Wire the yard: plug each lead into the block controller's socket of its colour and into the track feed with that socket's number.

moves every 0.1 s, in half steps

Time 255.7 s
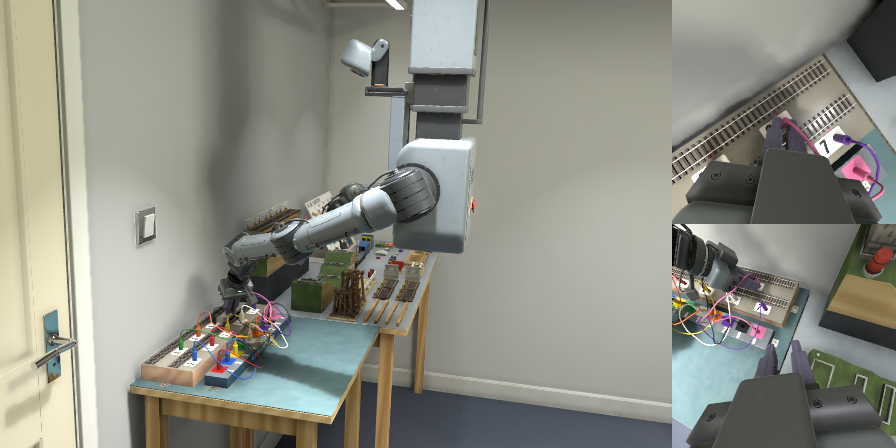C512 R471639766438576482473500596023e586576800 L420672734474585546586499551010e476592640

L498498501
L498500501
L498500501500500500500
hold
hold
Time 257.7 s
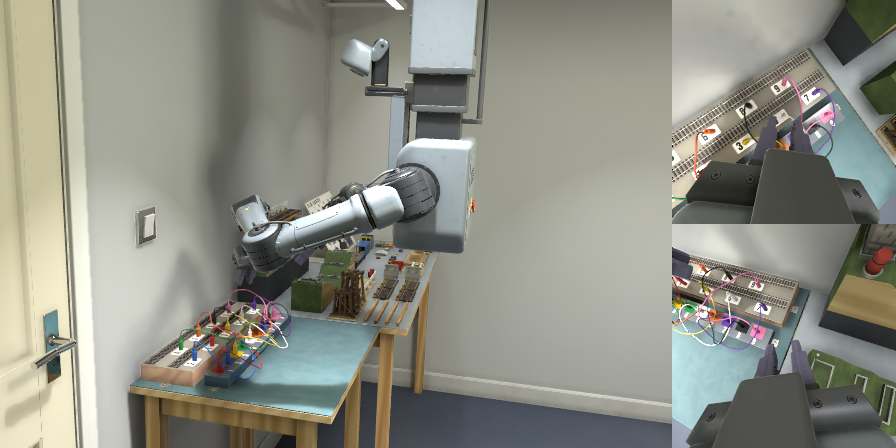C512 R471639766438576482473501596023e586576800 L435640711474585546586499551022e463588606

L513480481
L507492492
hold
hold
hold
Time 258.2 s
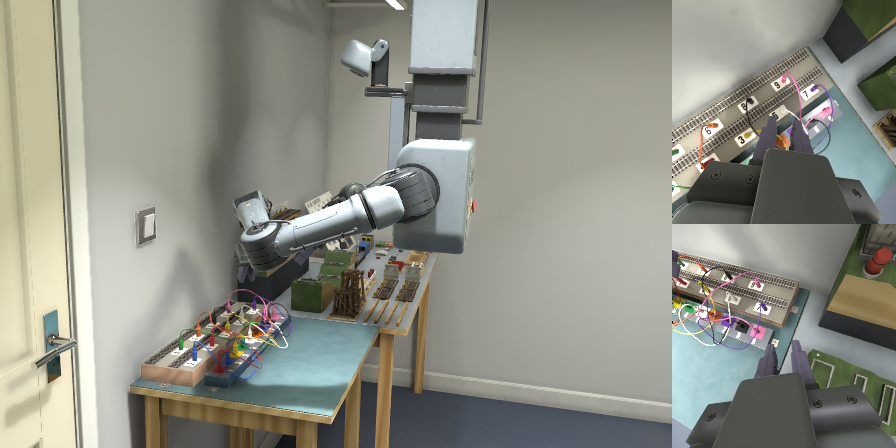C512 R471639766438576482473500596023e586576800 L436638709474585546586499551022e462587604

hold
hold
hold
hold
hold
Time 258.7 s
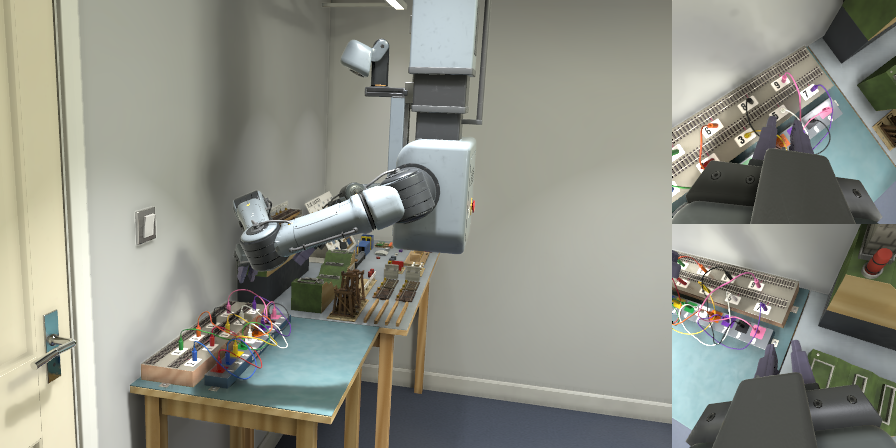C512 R471639766438576482473500596023e586576800 L436638709474585546586499551022e462587604

done
